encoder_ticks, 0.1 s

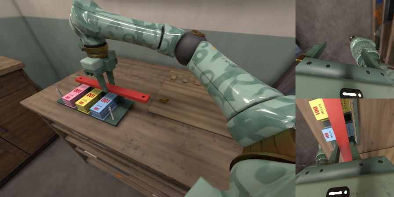R joints 115 27 -83 83 144 -131 76, 576 -143 135, 0 -2 -100, 49 -87 2, 32. L joints -33 76 64 139 147 -136 89, 321 403 58, 0 0 -100, 0 -100 0, 110. Torso joints 196. Base. Head -37 41. Camera 200 -51 386, 60 -45 -66, -60 -80 0
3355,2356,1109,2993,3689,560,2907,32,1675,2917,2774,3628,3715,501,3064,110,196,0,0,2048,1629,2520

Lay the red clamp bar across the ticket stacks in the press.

3345,2297,1107,2953,3660,583,2909,0,1674,2918,2774,3629,3715,502,3066,110,197,0,0,2048,1629,2520
